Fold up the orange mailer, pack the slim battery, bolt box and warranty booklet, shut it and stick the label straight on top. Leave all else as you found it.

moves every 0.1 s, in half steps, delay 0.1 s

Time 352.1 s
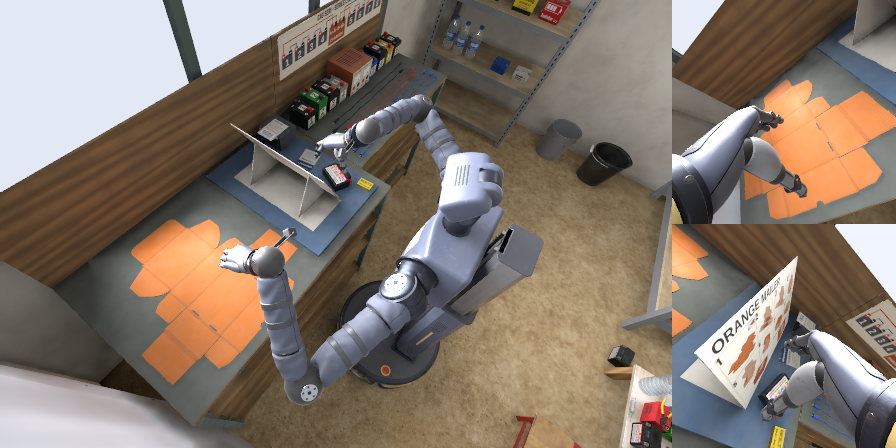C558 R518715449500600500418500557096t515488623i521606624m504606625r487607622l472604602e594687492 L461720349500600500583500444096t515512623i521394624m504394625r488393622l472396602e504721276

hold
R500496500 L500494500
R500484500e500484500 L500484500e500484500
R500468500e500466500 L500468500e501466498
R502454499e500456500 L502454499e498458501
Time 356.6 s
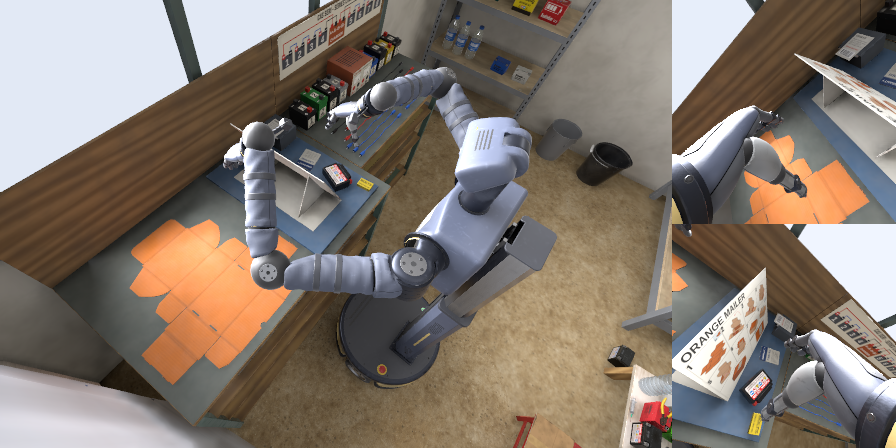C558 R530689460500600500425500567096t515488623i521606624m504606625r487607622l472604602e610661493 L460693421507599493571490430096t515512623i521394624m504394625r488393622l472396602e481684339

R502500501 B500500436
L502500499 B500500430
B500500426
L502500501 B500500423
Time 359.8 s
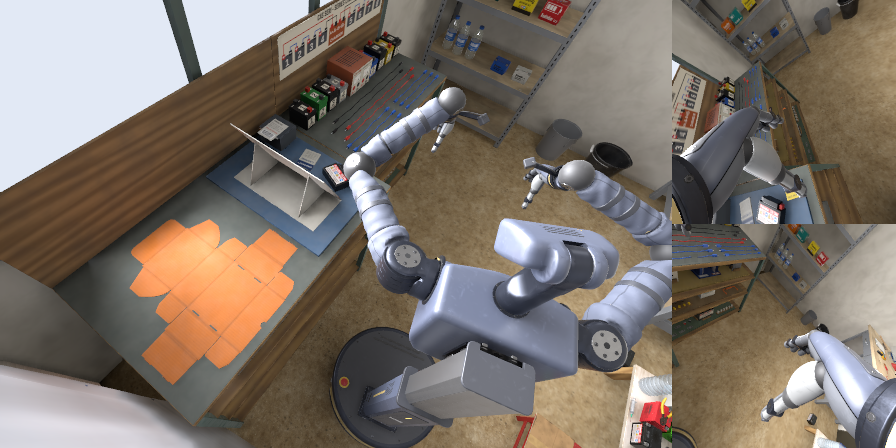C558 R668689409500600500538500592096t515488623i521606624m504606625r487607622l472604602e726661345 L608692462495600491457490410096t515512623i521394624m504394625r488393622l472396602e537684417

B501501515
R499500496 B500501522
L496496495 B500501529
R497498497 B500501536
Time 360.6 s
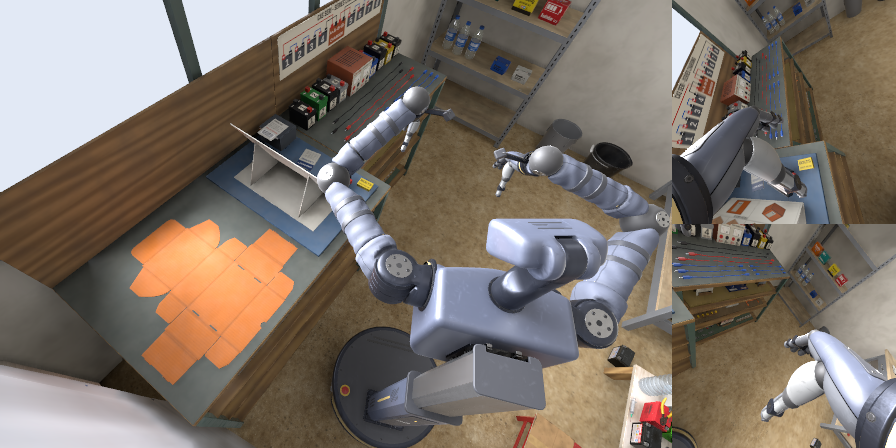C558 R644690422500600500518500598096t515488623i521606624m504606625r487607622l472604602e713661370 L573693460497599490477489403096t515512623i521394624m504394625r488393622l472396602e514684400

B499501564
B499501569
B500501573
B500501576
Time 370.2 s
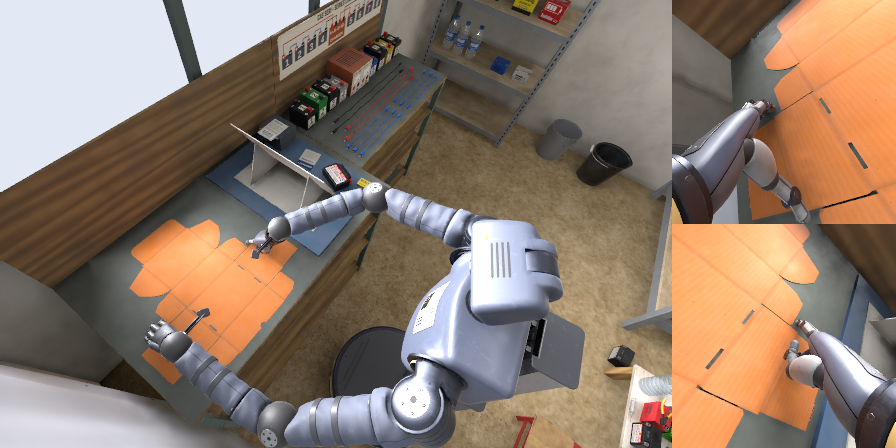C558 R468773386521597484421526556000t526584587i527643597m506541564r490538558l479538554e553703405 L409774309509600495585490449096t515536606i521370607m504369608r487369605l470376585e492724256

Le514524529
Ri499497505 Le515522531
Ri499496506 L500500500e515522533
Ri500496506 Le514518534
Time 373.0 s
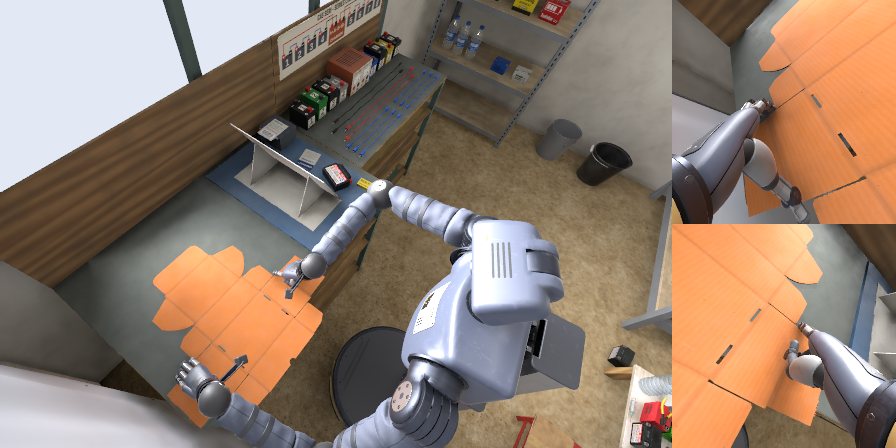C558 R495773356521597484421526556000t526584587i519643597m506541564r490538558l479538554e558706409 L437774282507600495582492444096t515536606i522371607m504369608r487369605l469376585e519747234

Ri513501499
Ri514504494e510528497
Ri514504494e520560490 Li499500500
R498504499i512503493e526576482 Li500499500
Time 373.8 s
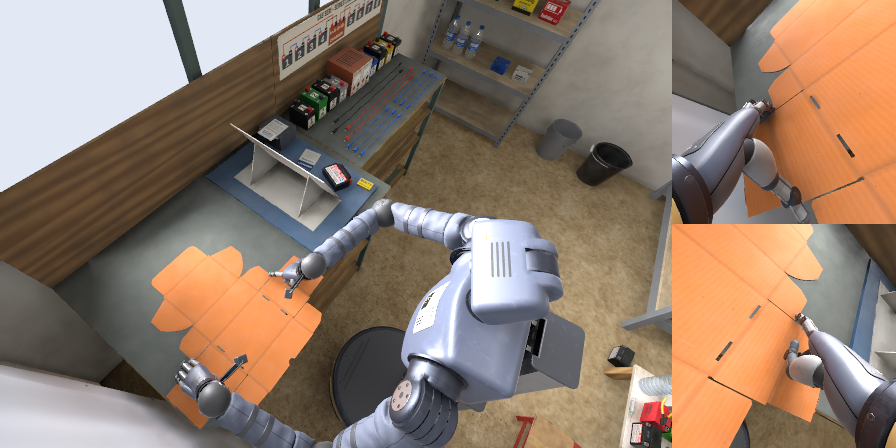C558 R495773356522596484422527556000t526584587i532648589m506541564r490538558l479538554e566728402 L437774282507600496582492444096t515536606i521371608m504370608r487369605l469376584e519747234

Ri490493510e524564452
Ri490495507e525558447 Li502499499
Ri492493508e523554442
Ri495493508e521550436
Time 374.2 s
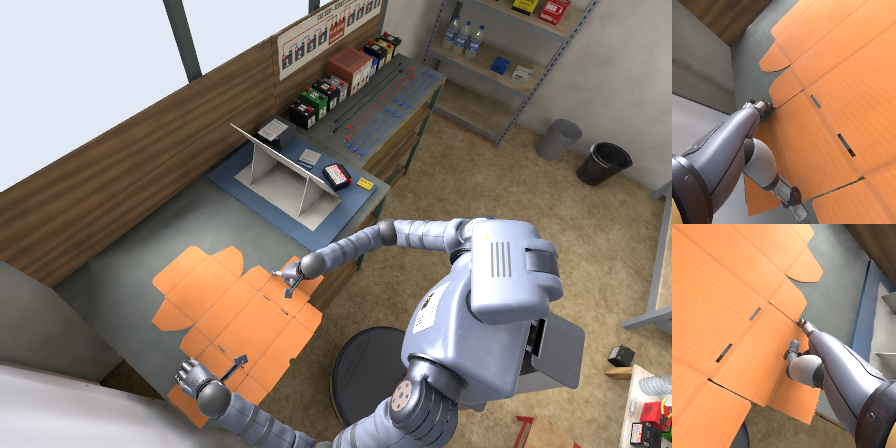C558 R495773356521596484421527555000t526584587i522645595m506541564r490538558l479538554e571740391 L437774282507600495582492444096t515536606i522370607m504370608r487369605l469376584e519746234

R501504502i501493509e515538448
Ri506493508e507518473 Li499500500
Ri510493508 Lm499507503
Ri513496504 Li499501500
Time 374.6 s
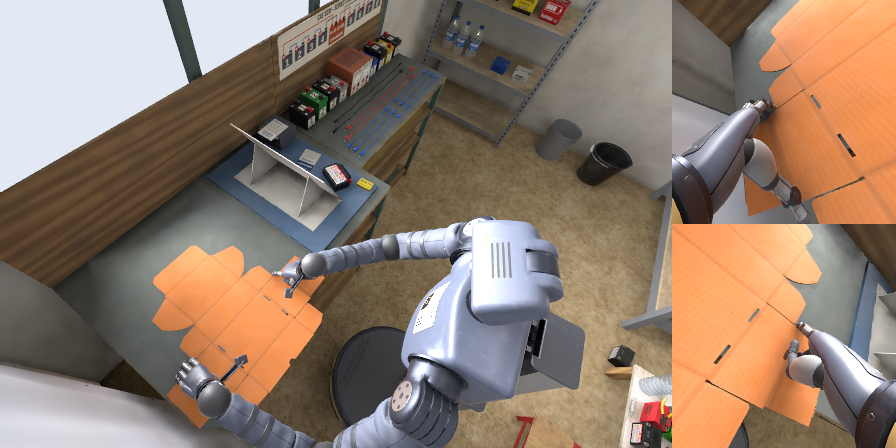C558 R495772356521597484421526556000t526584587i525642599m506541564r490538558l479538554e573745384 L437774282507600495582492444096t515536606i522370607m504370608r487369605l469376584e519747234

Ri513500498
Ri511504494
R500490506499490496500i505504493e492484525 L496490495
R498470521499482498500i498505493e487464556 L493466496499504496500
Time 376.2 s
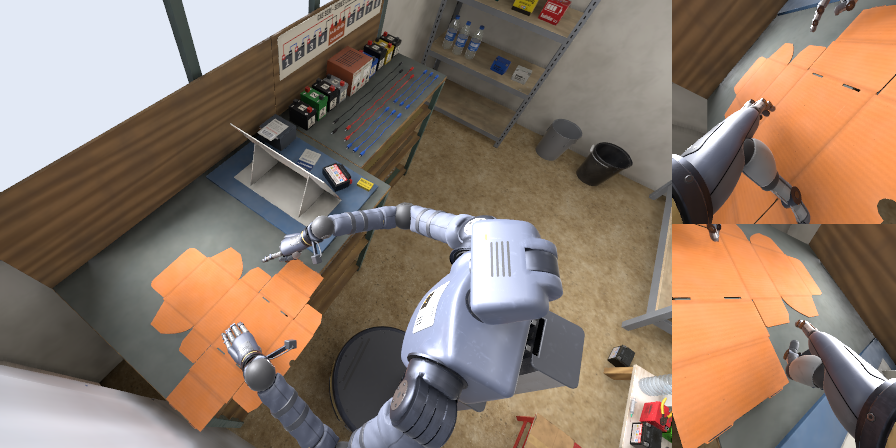C558 R487773382500600495400500491000t526584587i527643597m506541564r490538558l479538554e587735412 L465772304498600503561504421096t515536606i521370607m504370608r487369605l469376584e534754233

R477508538500468516500 L518528497508504508500
R476508540500470516500 L516524498511504511500
R473508539500470516500 L510518499515502517500
R472506535502470514500 L506510498519500524500
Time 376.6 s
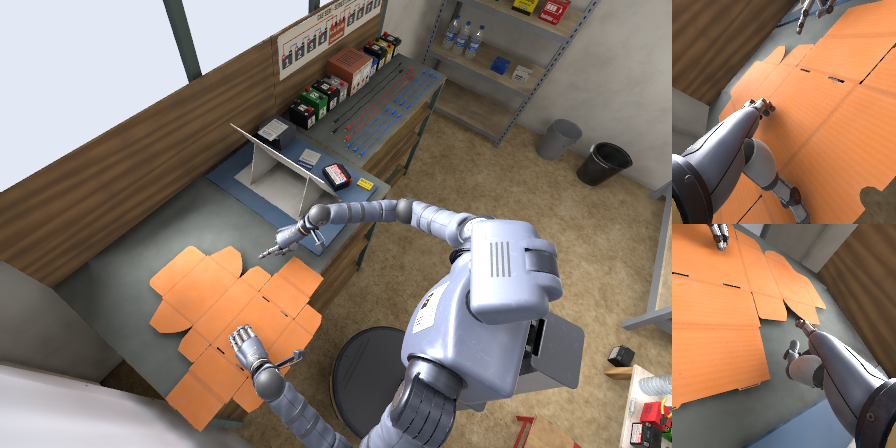C558 R481774391489599494406488468000t526584587i527643597m506541564r490538558l479538554e587732415 L468777304489599512558516420096t514537606i521370607m504370608r487369605l469376584e543755228

R479504522501480510500 L501508498520500528500
R492502508 L502508499521500530500t502500501
L500506500521500530500
R499500498 L500506500520500528500t501499501
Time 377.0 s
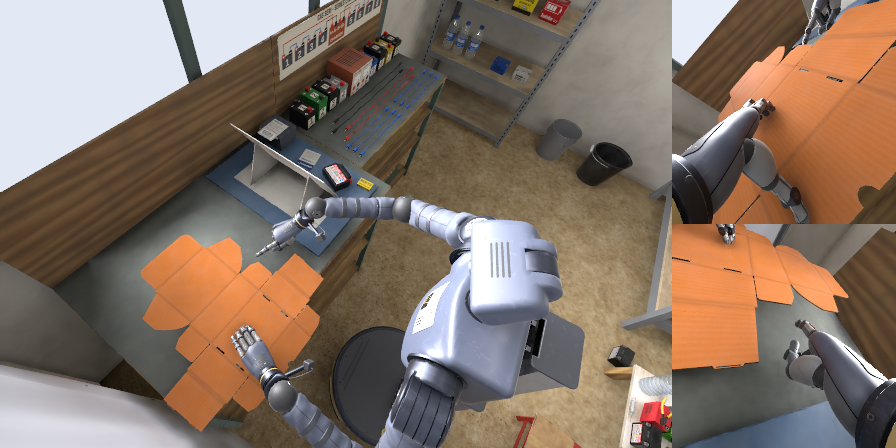C558 R479775394486599493410484460000t526584587i527643597m506541564r490538558l479538554e585731415 L467777304468591527551540424096t515537606i521370607m504370608r487369605l469376584e555755224

R480502481501490502500 L500506500516498518500m500500501
R457506456499478504500
R443508443497474505500
R440508442495474505500 L496504501500500500500t502499501
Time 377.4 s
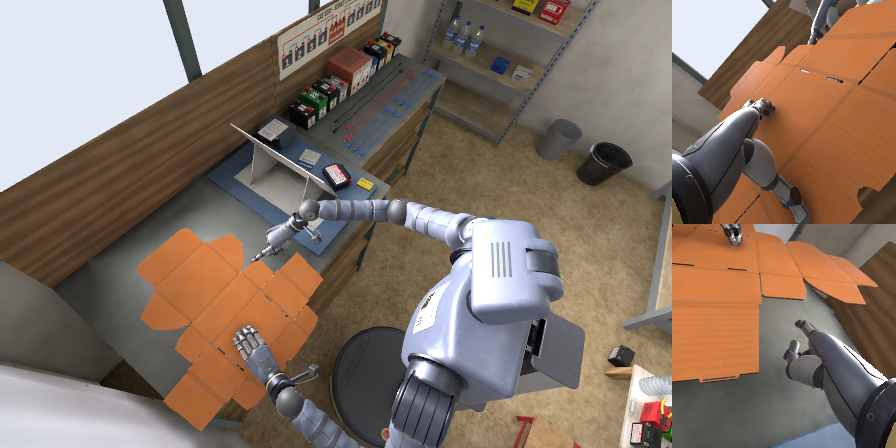C558 R471776386484598490416481449000t526584587i527643597m506541564r490538558l479538554e576731409 L467777304461586533548549428096t515537606i521370607m504369608r487369605l469376584e559754222

R440506442497474505500
R443506443497474505500
R462504461497482505500 L498502501493500490500m499501500
R487502483 L498500501483500476500
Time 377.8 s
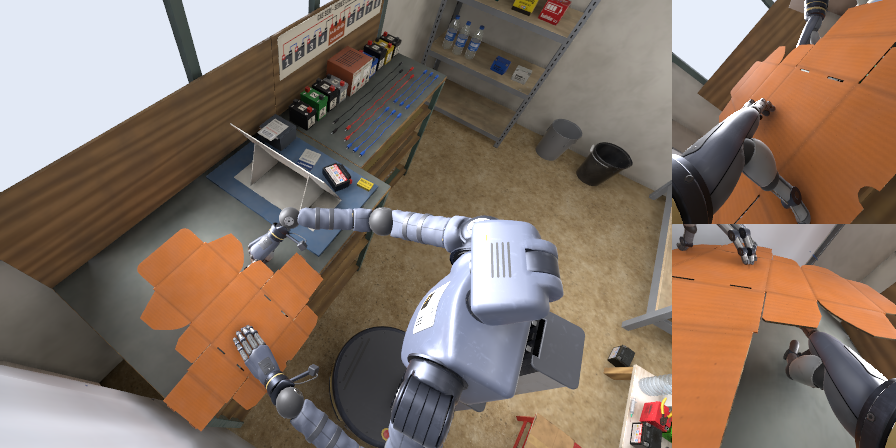C558 R459777374483597485428477435000t526584587i527643597m506541564r490538558l479538554e561727397 L467777304465589529550544426096t516536606i521370607m505368607r487369605l469376584e558755223

L499498502479500470500
R502500501 L499498502477500469500m499502501e447504525
R502500499 L498498501476500467500
R501500498 L500496500476500467500t500499501m500502502
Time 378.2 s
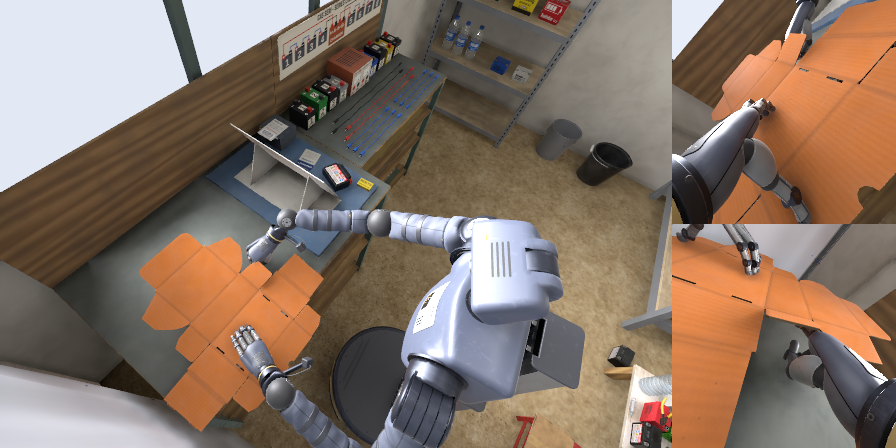C558 R460777374483597485427477435000t526584587i526643598m506541564r490538558l479538554e562728397 L468776304483597516557523421096t516536606i521370607m503369607r487369605l469376584e547756228

R501498498i501501499 L524494497475500472500
R501496498499500502500i503503497 L552492494477500477500t499500500m500503503
Ri504504495 L554500493481500483500m503506504
R503496497i504504495 L538514494484500486500m504508505
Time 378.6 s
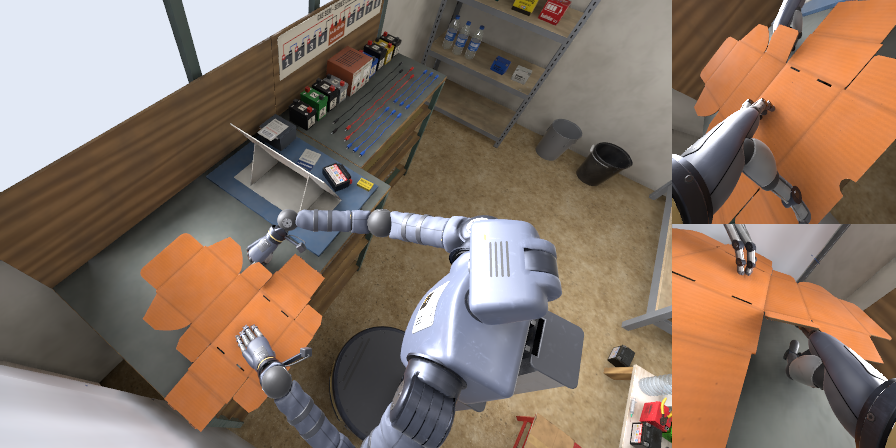C558 R460777374482597484427476436000t526584587i528645596m506541564r490538558l479538554e563728397 L476774303497600503559504419096t515536607i521370607m501365605r487369605l469376584e542755228

R501498496500502500500i502504494 L518526497487500489500m504509506
R499498496i500505493 L508536498489502489500m504511507
R505484495498490501500i498505493 L506534498m505513509
R510466491499478502500i496505493 Lm506515510
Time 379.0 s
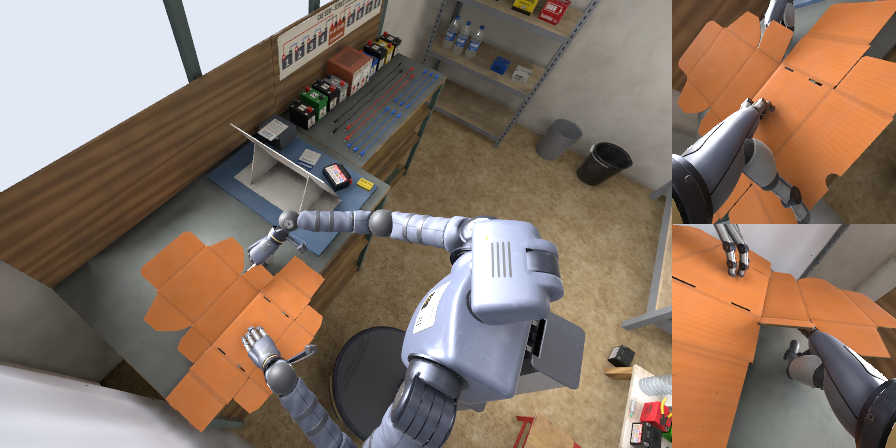C558 R462775373483597483430476432000t526584587i526645595m506541564r490538558l479538554e563728398 L477776302499600501560501420096t515536607i521369606m501363603r487369604l469376584e543755228

R514458484502474499500i497505493 Lm506516510
R519460478505474496500i499505493 Li500501502m507518511
R521456471510480491500i503504493e490474515 Lm507518510
R521452465515484487500i507504493e488468518 Lm507519510
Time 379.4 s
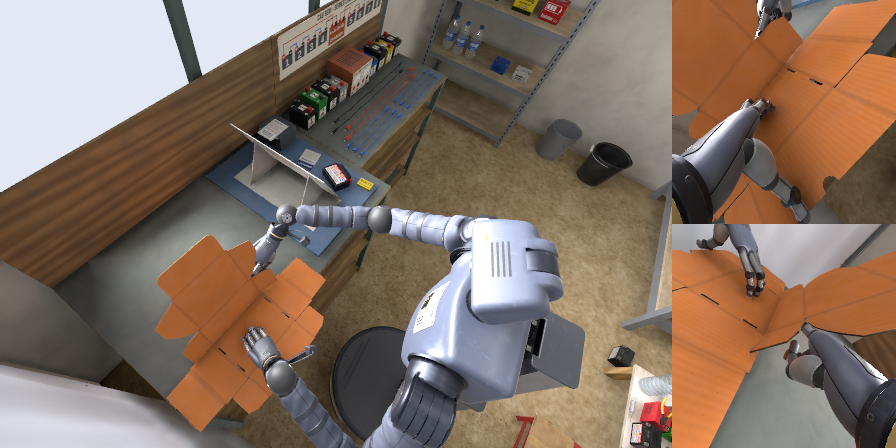C558 R466768369488598485440481422000t526584587i523647592m506541564r490538558l479538554e562725400 L477776302499600501560502420096t515536607i521370607m502364605r487369604l469376584e543755228

R528456461520490484500i511504493 Li500501501m507520510
R536466459524498483500i512503493 Lm506521510
R542490463522502483500i510503493
R541504468518502484500i505500498 Lm504519509
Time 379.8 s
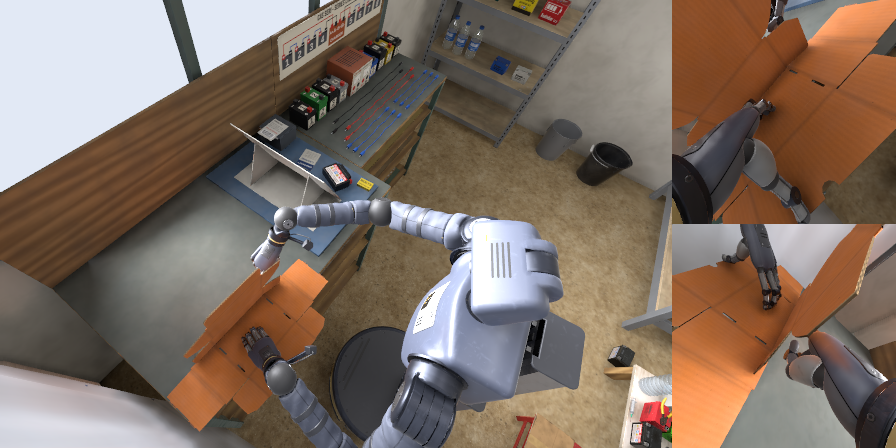C558 R474761362500600501441501419000t526584587i531650588m506541564r490538558l479538554e561720404 L477776302499600501560502420096t515536606i521370607m505368607r487369604l469376584e543755228

R539520470517500487500i500493509
R532530474514498490500i495489514 Lm503519509
R505524505507500494500i492490513 L505524496m502518509
R475504544496502501500i491492510
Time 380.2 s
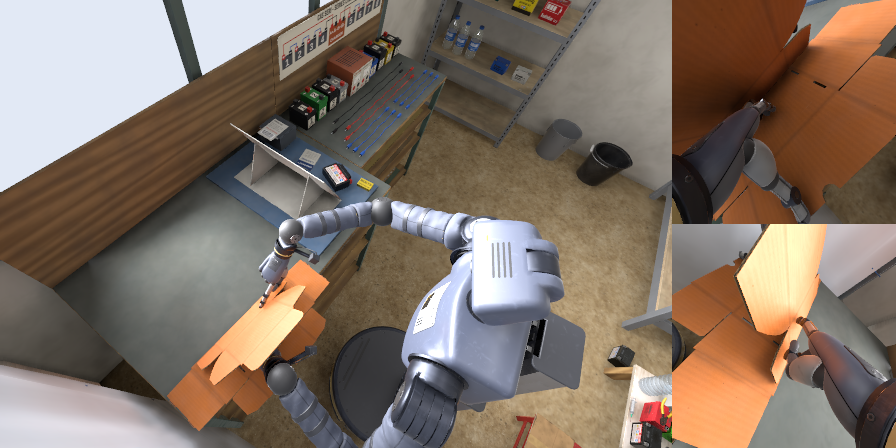C558 R480765358507599509441511420000t526584587i527643596m506541564r490538558l479538554e562721404 L478776302499600501559502420096t515536606i521371608m506370608r487369604l469376584e543755228

R458496566491504507500i493495506 Li500500499
R457504570493504506500i497495506 Lm501518509
R462518571497502503500i503499502
R470530571i506504496
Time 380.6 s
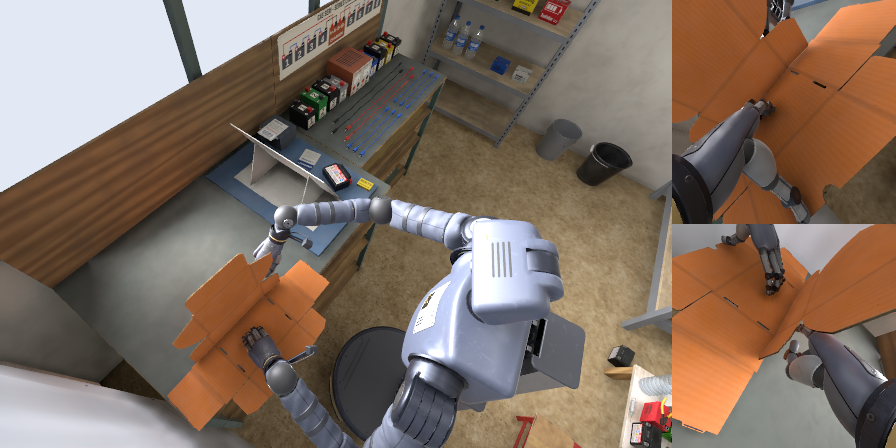C558 R472766373503600504438505421000t526584587i521637603m506541564r490538558l479538554e560719404 L478776303498600501559502419096t515536606i521371607m505370608r487369604l469376584e543755228

R486540570i505506494
R504546567 Lm501517508
R509534545i501502497
R503514518 Lm500517508
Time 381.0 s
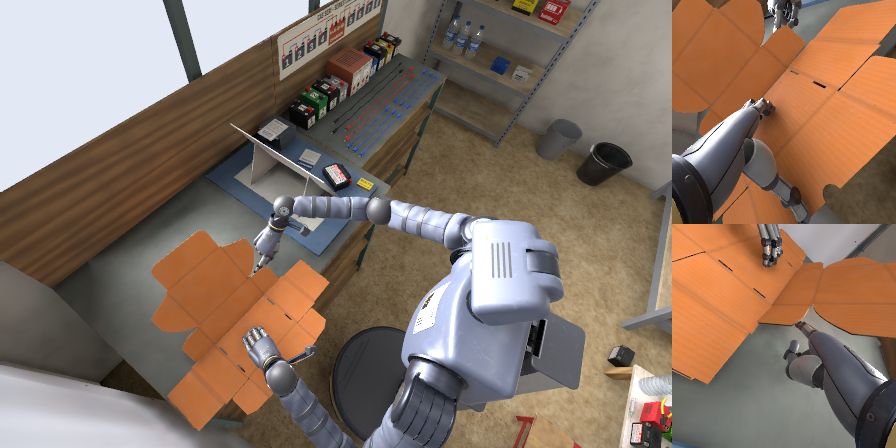C558 R471774386503600504438505421000t526584587i526643597m506541564r490538558l479538554e560719403 L478776303498600501559502419096t515536606i521371607m505370608r487369604l469376584e543755228

hold
R498502499 Lm501516509
hold
Lm500516509
hold
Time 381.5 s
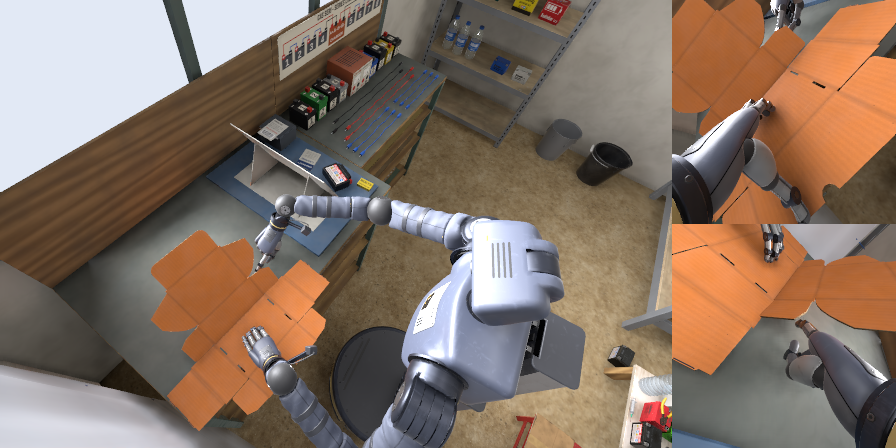C558 R472774387503600504438505421000t526584587i526643597m506541564r490538558l479538554e560719404 L478776303498600501559502419096t515536606i521371607m504370608r487369604l469376584e543755228

R496504501
hold
hold
R524510497496514501500
R552516494493526504500e582540554 Lm500516508
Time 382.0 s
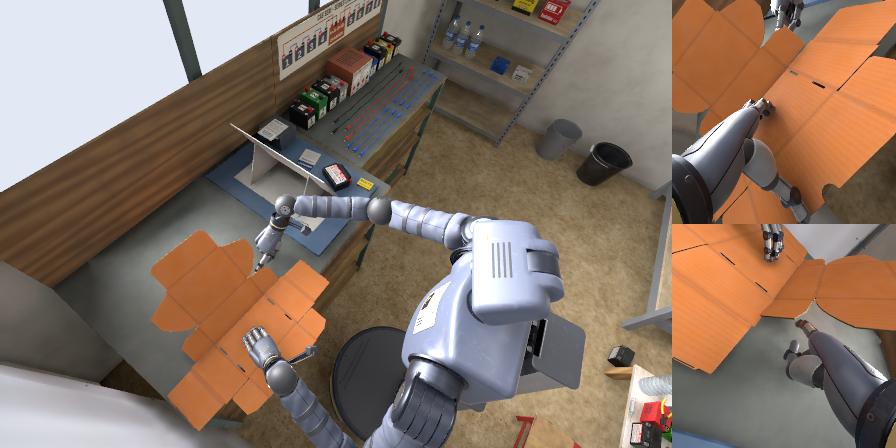C558 R473775386503600503435504424000t526584587i526643597m506541564r490538558l479538554e563721406 L478776302498600501559502419096t515536606i521371607m505370608r487369604l469376584e543755228

R561504489493520504500
R550482480497508503500
R533468470500496500500
R518464462501488498500
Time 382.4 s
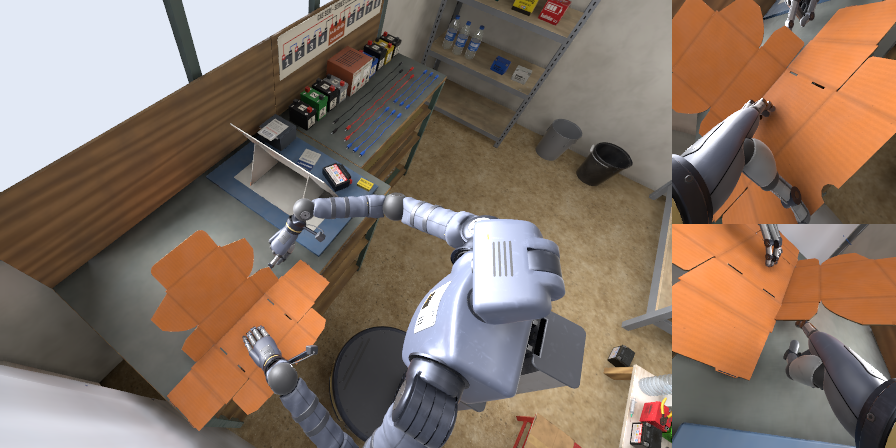C558 R484773383500600500429500430000t526584587i526643597m506541564r490538558l479538554e577725414 L478776303498600501559502419096t515536606i521371607m503370608r487369604l469376584e543755228

R507468452503488495500i501500500
R499472446504492493500i502499502
R488476441506498492500i502498503
R476482438507504494500i503499502 Lm501515507
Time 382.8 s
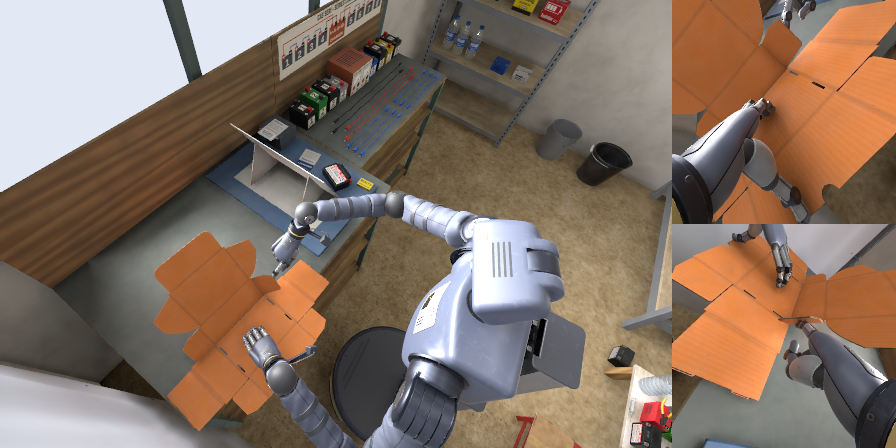C558 R486766373503600503434505425000t526584587i526642599m506541564r490538558l479538554e572723412 L478776303498600501559502419096t515536606i521371607m503370608r487369604l469376584e543755228

R465492441507508494500i503502498
R457504450506510492500i503506492
R451518466503508497500i501506492
R455530481500506500500i498505493
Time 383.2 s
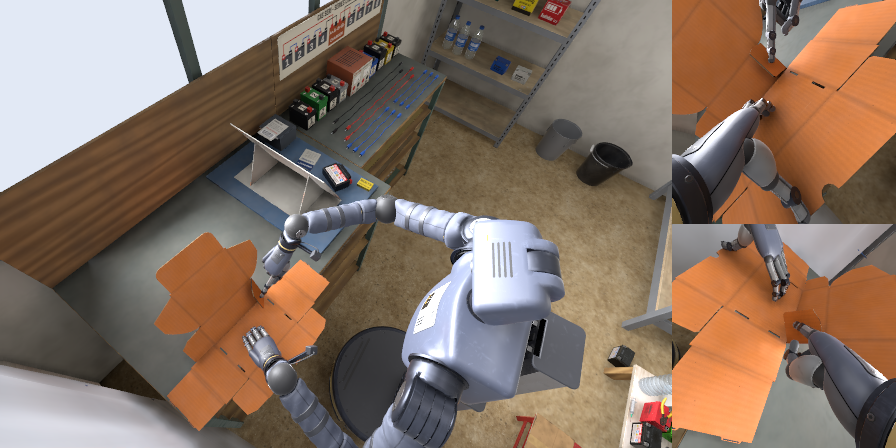C558 R479765361508599507430511430000t526584587i529643597m506541564r490538558l479538554e562721404 L478776303498600501559502419096t515536606i521371607m504370608r487369604l469376584e543755228

R494512500499506502500i495503494 Lm501515508
R534488511i493500498
R555476518500504500500i493497503
R563476516499506498500i496496507 L505522495
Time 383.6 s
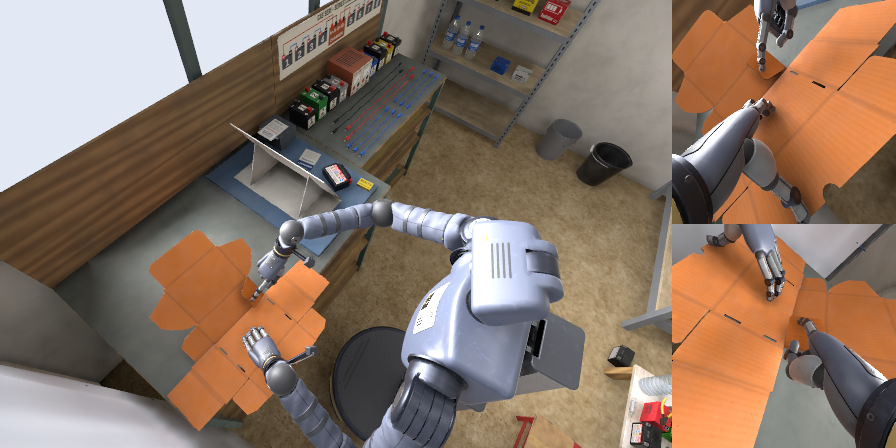C558 R481765361507600507427510432000t526584587i524646591m506541564r490538558l479538554e567723407 L478776303498600501559502419096t515536606i521371607m504370608r487369604l469376584e543755228

R573482502500508500500i501496507 L500510484491506490500
R587490486500512500500i504498504e564512544 L494496471493510491500
R594494474498514501500i505500500 L492484465495512495500m500515507
R594498465498512501500 L493478467497514497500
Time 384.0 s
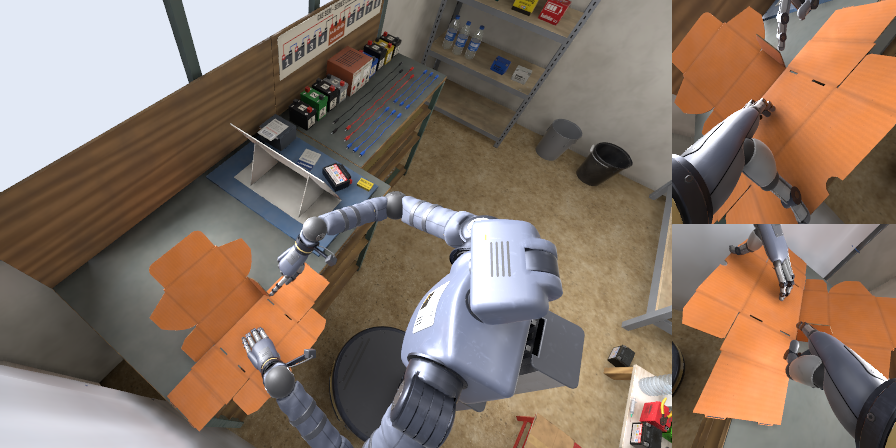C558 R498762361507600506422509438000t526584587i524642598m506541564r490538558l479538554e580726417 L477774299500600501555501416096t515536606i521371607m506377613r487369604l469376584e541753224

R583506450498512501500 L485478475499520498500m499501500
R573514436498514501500 L477482486499528498500m499489495e464478489
R567518429498514501500 L473490493500534500500m499487493e458480497
R567518427499512502500 L471494500500536500500m500489494
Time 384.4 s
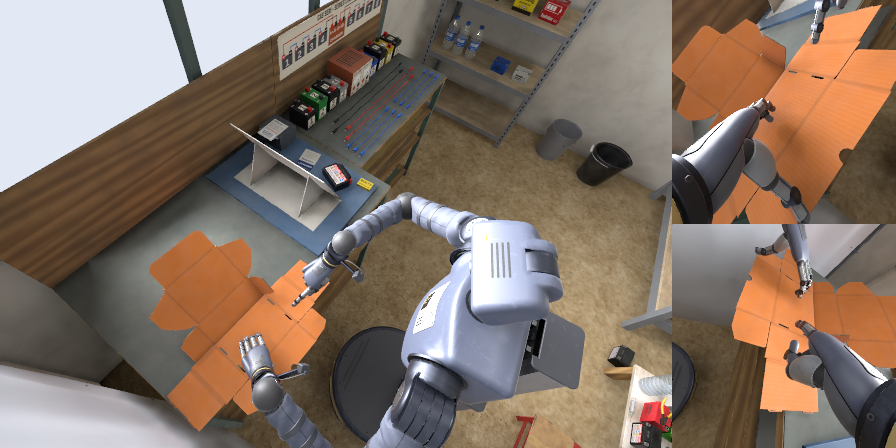C558 R516763348506600504416507446000t526584587i526643597m506541564r490538558l479538554e588732415 L474770294500600500539500408096t515536606i521371607m504377613r487369604l469376584e534748221

R566518425499512502500 L472496504500536500500m500495497
R566518425499514502500 L472496506500534500500
R564522426499514502500 L471498508500534500500
R559530429499512502500 L472498510500536500500
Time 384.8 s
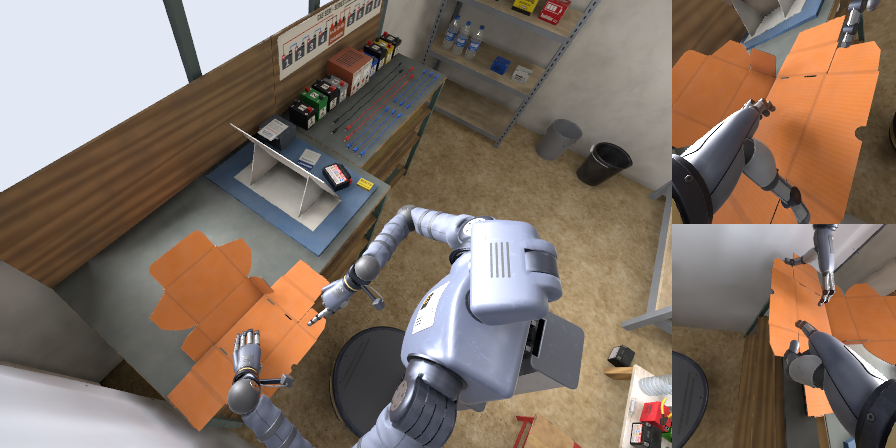C558 R531767332504600502411504455000t526584587i527643597m506541564r490538558l479538554e592743406 L467769295500600500512500401096t515536607i521371607m504370608r487369604l469376584e523744223

R535554440497512505500 L470498511500536500500
R510578454496512507500 L470500512500536500500
R497592466496510507500 L471502514500536500500
R490590472498508507500e530522473 L472504518500534500500
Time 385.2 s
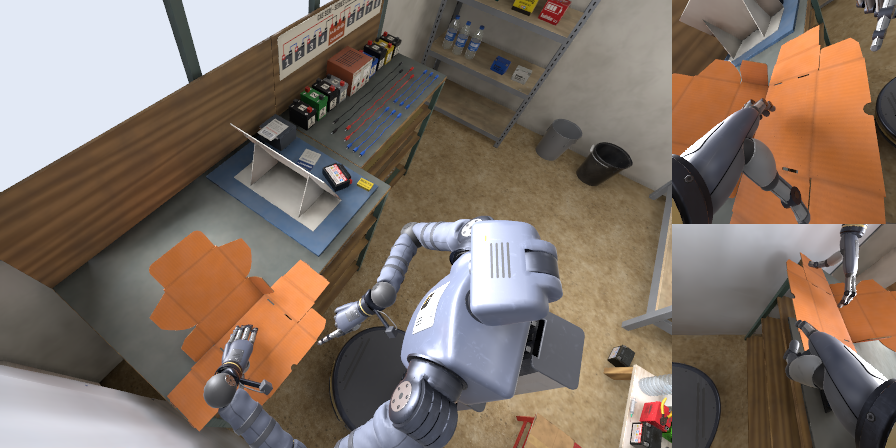C558 R536781320500600500407500464000t526584587i527643597m506541564r490538558l479538554e600752397 L461769298501600500484500401096t515536607i521371607m504370608r487369604l469376584e512740230

R493556483499504504500e515510486 L472504520500534500500
Re506502498 L472504520500536500500
R501502502499500502500 L472504520501536502500
L475506524501534502500
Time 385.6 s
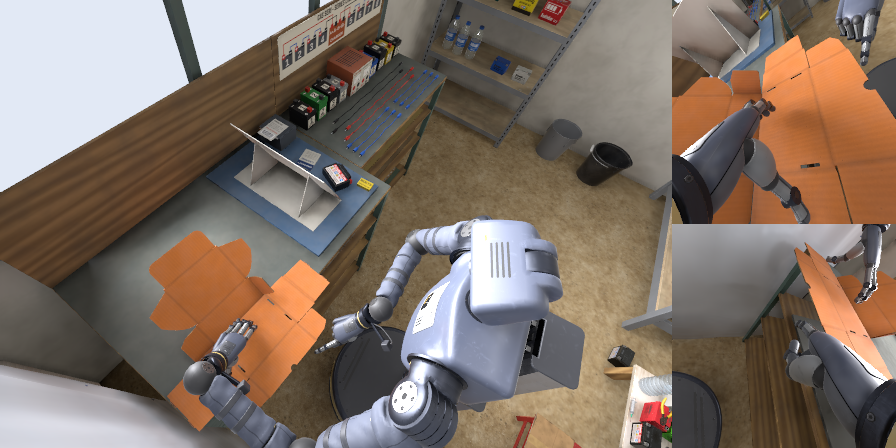C558 R535790317497600499406497466000t526584587i527643597m506541564r490538558l479538554e602753395 L454770302501600500458500409096t515536607i521371607m504370608r487369604l469376584e503735240

R500500500500500500500 L475508524500532500500
L479514522500530500500
L487520514500518500500
R494500502 L497526505
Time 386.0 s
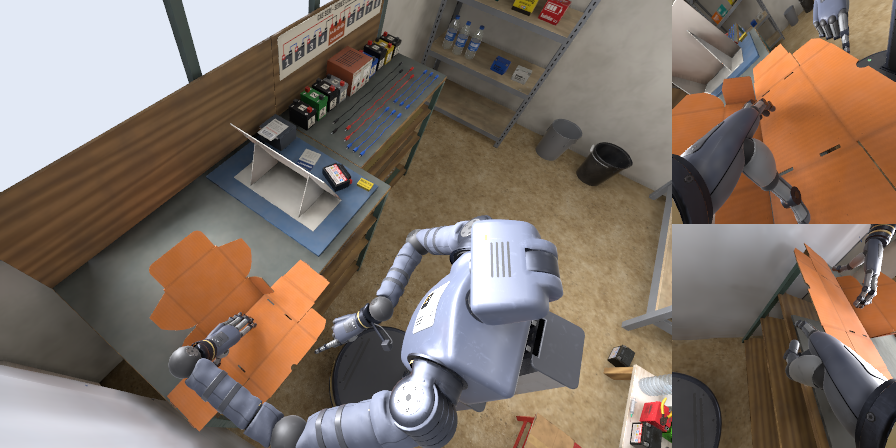C558 R535791317497600499406497466000t526584587i527643597m506541564r490538558l479538554e602753395 L449773307501600500438501422096t515536607i521371607m504370608r487369604l469376584e497731250

R474500505501502502500 L502524499
R452496507499504502500 L501520498
R452484505498506501500 L499516498
R462468504500506500500
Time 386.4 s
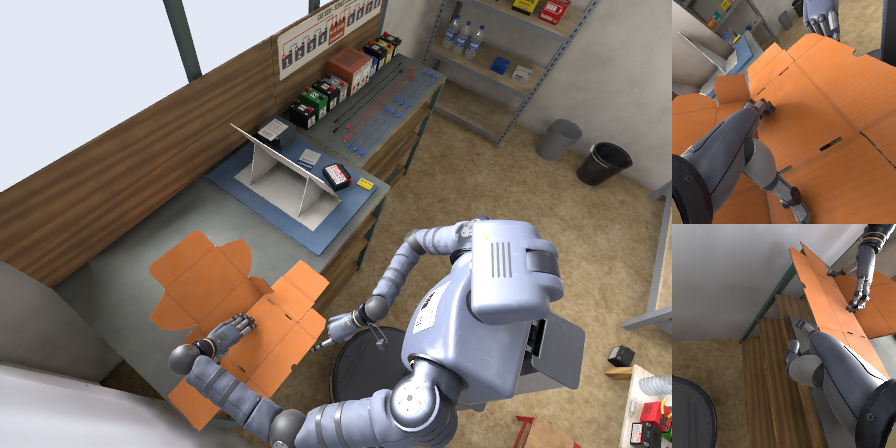C558 R528790318496600498405495468000t526584587i527643597m506541564r490538558l479538554e597752394 L450776307501600501438501422096t515536606i521371607m504369607r487369604l469376584e497731251

R476450503501504498500l500499501
R485434500501504496500r500500501l499499501e459490495 Lt501500500
R488430501502506493500i499502497l498499502e455488494
R481430507502508493500i498504495l499500501 Lm502503503
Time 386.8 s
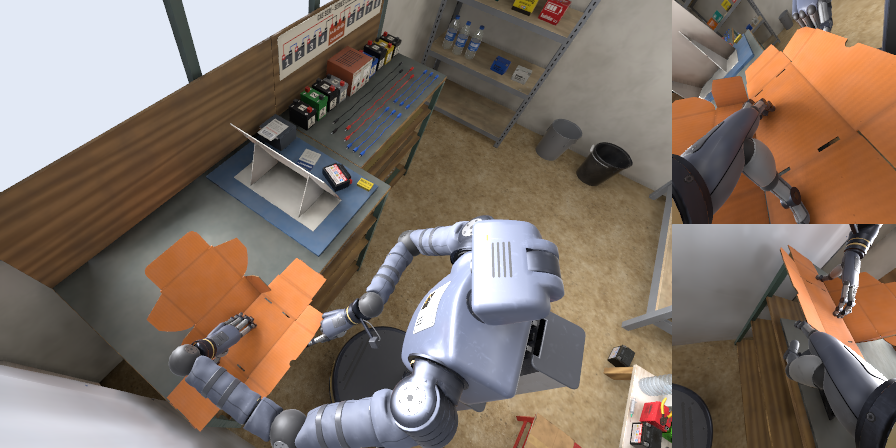C558 R525777318498600499404498472000t526584587i527641599m506541564r490537559l478537555e590751392 L449775307500600501438501422096t514537605i521370606m502368606r487369604l469376584e497731251

R473438514501514496500i498506492l501501500 Lt501499501i500500501m503504504
R467446515501518496500i497507491l502501499
R459454518500518494500i497506492 Lt502499502m503505504
R454464521501520489500i498504495 Lm503505504
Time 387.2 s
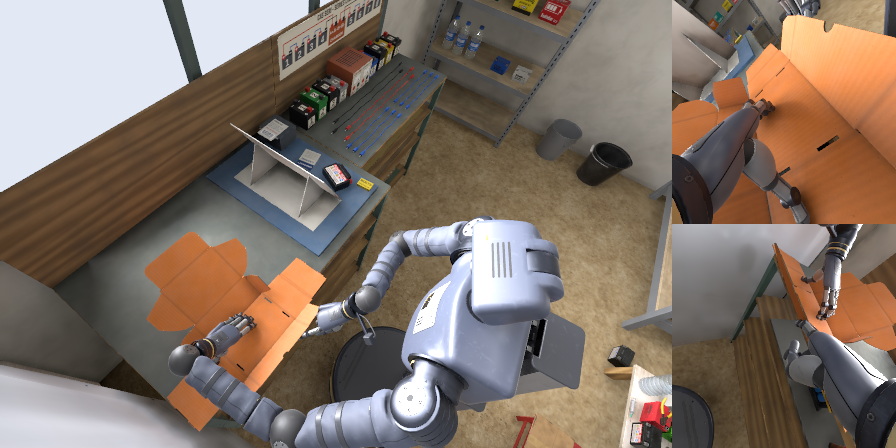C558 R520767321502600500402502481000t526584587i526645595m506541564r490538559l479538555e581748389 L449775308500600502438502422096t515537605i521370607m503368607r487369604l469376584e497731251

R449478527501520489500i499502498 Lm504505504
R447490527501520489500i498501500 Lm504506504
R448502531501516487500i497501500 L503516497
R461512530500506485500 Lt501499501
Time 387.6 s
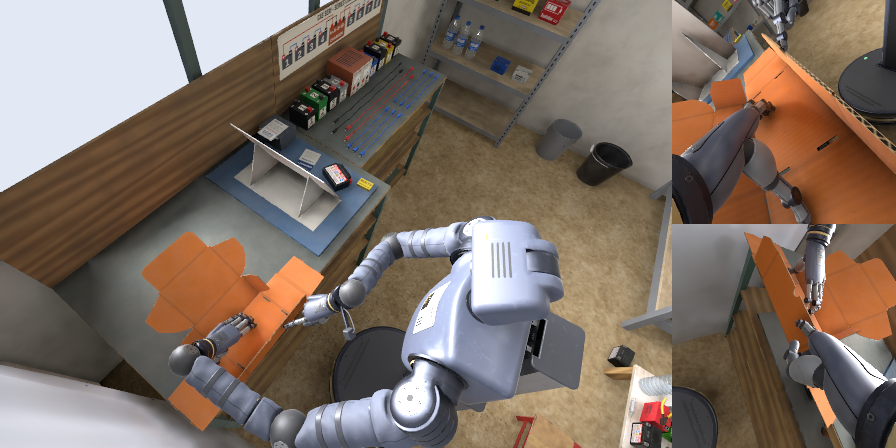C558 R510763326511599500401511494000t526584587i528644597m506541564r490538559l479538555e573745385 L449776308500600502438501421096t516537606i521370607m504368608r487369604l469376584e497731251

R507508517501494498500i495499500 Lm503507504
R559502502501484512500i495504494e544512538 Lt500499501
R585512507499476511500i496505493 Lm503508504
R588528525499472504500i499505493
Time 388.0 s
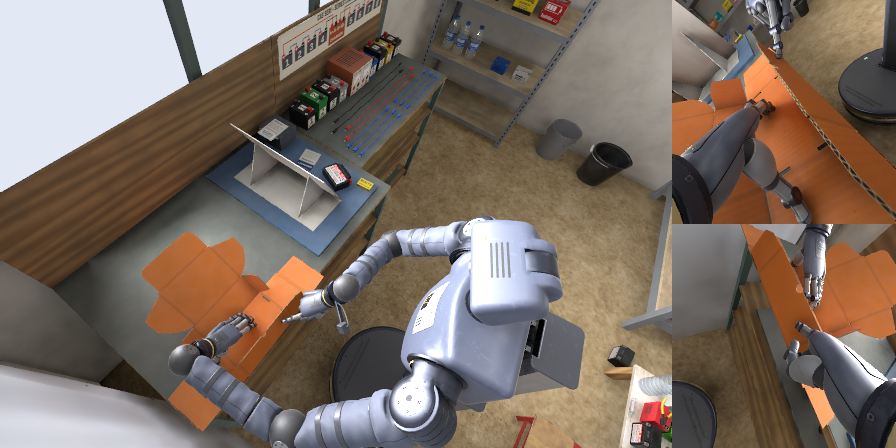C558 R518765329509600502402509484000t526584587i524645595m506541564r490538559l479538555e581746392 L449776308500600502438501421096t516537606i521370607m504368608r487369604l469376584e497731251

R579542544498472501500i502505493
R565544553498474501500i504502497 Lt500498502m503508504
R537528535499484498500i503500500
R511510511i502496505
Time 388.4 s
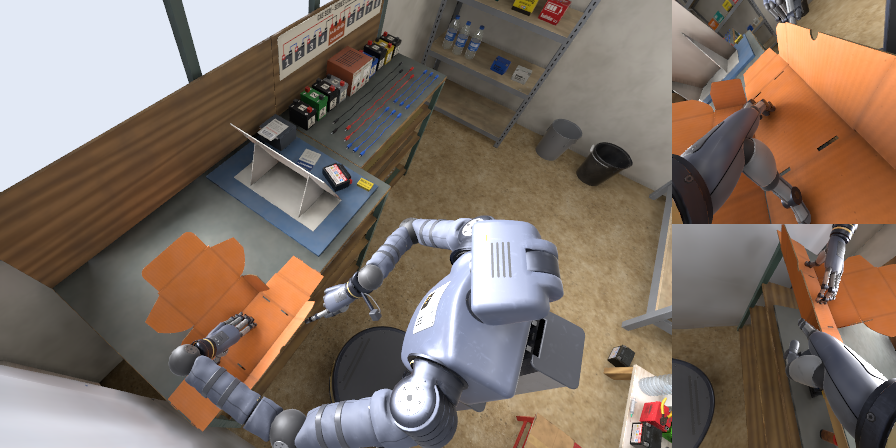C558 R531772338508600503406508467000t526584587i526649590m506541564r490538559l479538555e598745406 L449776308500600502438502421096t516537606i521370607m505369608r487369604l469376584e497731251

Ri500495506 Lt499498502
Lm502507504
R496502507500498500500
R490504538501490502500 Lm501507504
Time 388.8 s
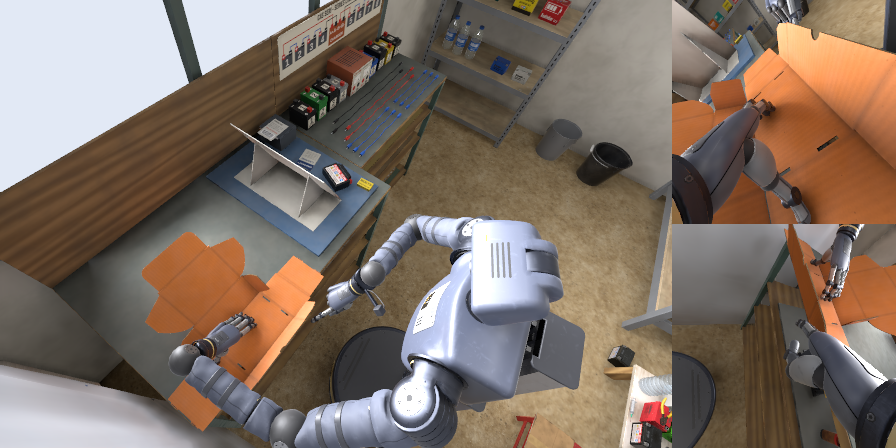C558 R532773338508600503406509466000t526584587i527644596m506541564r490538559l479538555e598745406 L449776308501600502438502422096t515537606i521370607m505370608r487369604l469376584e497732251

R479506566501482502500
R462494571499480502500
R448478560498480501500
R436470545501474498500 Lm500506504
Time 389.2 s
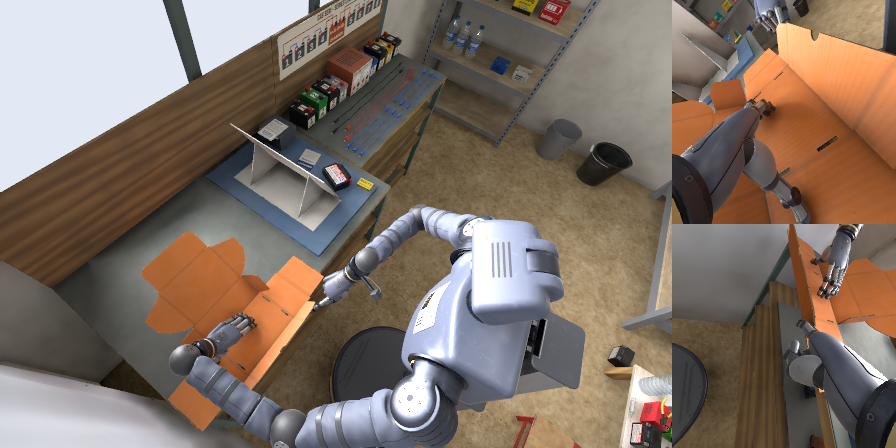C558 R526772351506600503411507454000t526584587i527643597m506541564r490538559l479538555e599737416 L450776308501600502438502422096t515537606i521370607m505370608r487369604l469376584e497732251

R428468531503470497500
R424470517503468495500
R424476505503466495500i499502498
R428482489503466497500i498502498 Lt500498501
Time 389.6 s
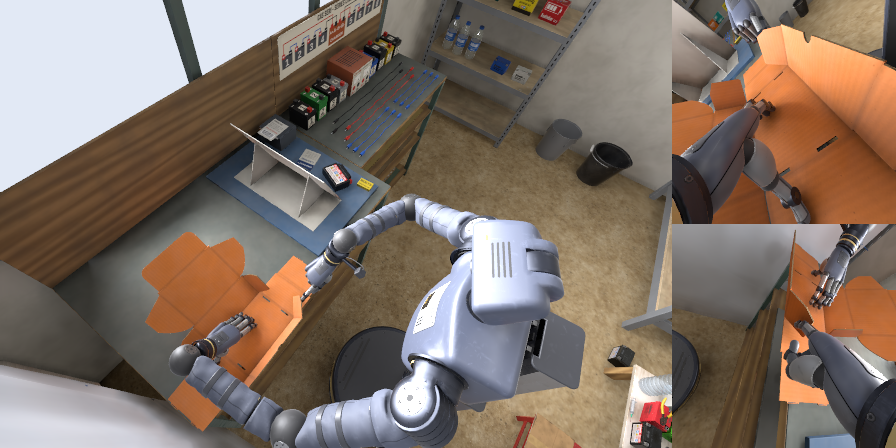C558 R511765357508599507425511435000t526584587i527642599m506541564r490538559l479538555e584729416 L450776308501600502438502422096t515536606i521370607m505370608r487369604l469376584e497732251

R433488475503468497500i498503497
R443498460503472497500i498503496 Lm499506505
R458506447503478497500i499504495
R480512443507482496500i501504495 L501514498496500501500t500498502
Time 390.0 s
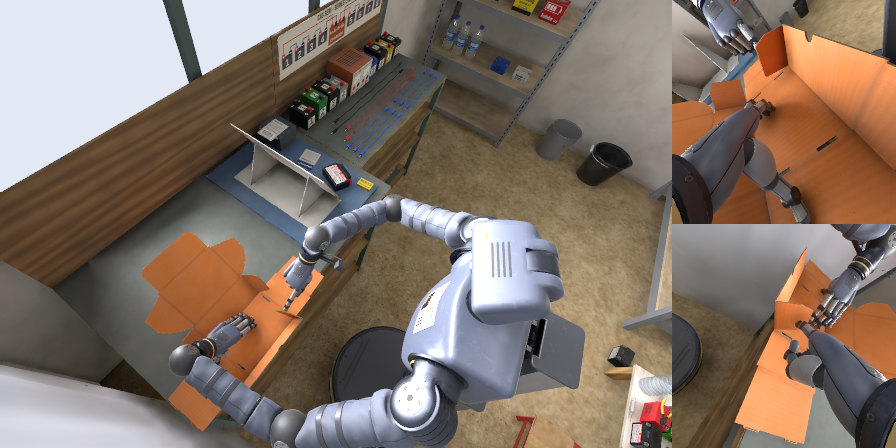C558 R498763351509599512442515420000t526584587i525644597m506541564r490538559l479538555e568725407 L450776308501600502438502422096t515536606i521370607m505370608r487369604l469376584e497731251

R495512452509486495500i503502498 Lm499506504
R504504491504500499500i505499501
R508492535497512503500i505496505
R512488557493518504500i504493508
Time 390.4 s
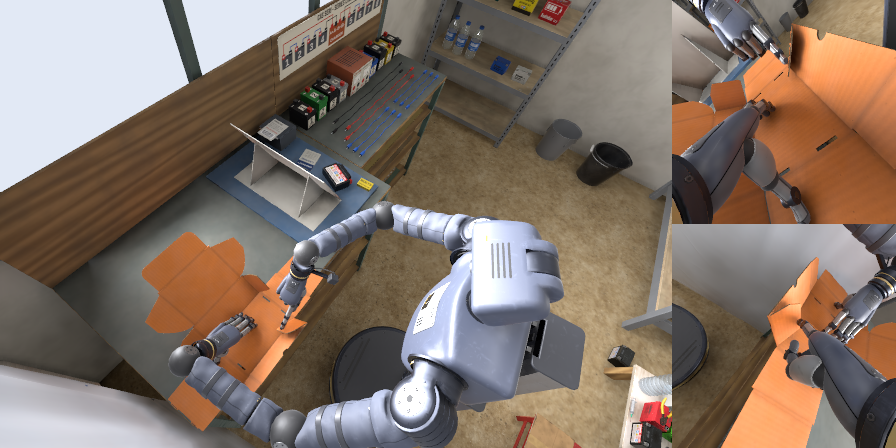C558 R497764345510598516446519418000t526584587i528645594m506541564r490538559l479538555e567725406 L450776307501600502437502422096t515536606i521370607m504370609r487369604l469376584e498732251

R514490556493520504500i501493508 Lm500506503
R525498551495526504500i498496504e554502543 Lm499505503
R538506547497534503500i497502498
R546510539497536505500i497504495
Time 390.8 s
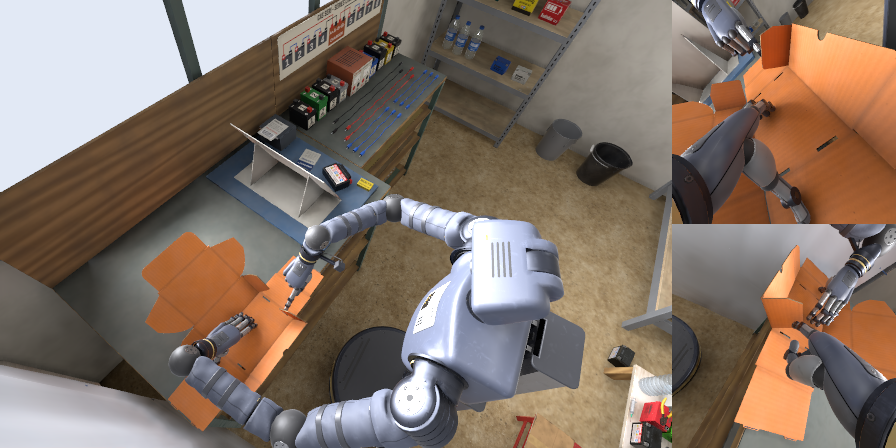C558 R502763357509599510432513428000t526584587i529639602m506541564r490538559l479538555e579726415 L450776308501600502437502422096t515537606i521370607m504370608r487369604l469376584e498731251

R549512528497536505500
R550516509497536505500i499502497
R554518491497536505500 Lm500504503
R556520478499536504500
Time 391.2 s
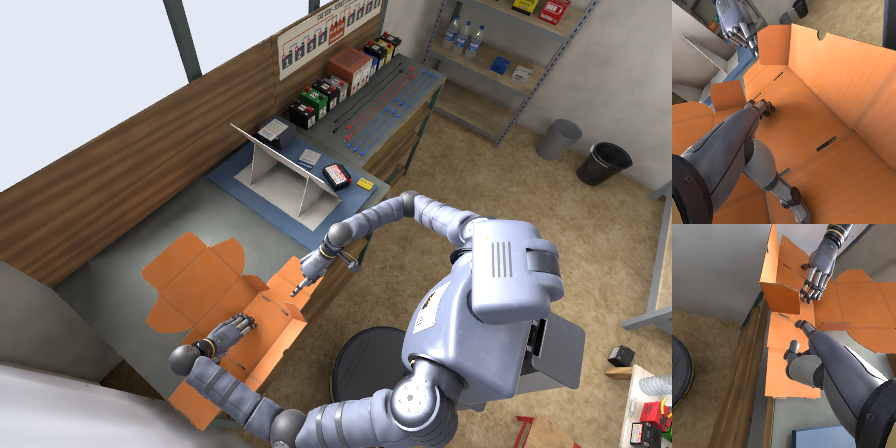C558 R513766361506600505414508450000t526584587i527643597m506541564r490538559l479538555e594731419 L450776308501600502437502422096t515537606i521370607m504370608r487369604l469376584e498731251

R556520472499536504500
R555522468498536507500 Lt501498502
R555522466498538507500 Lm499504502
R552522465498538507500
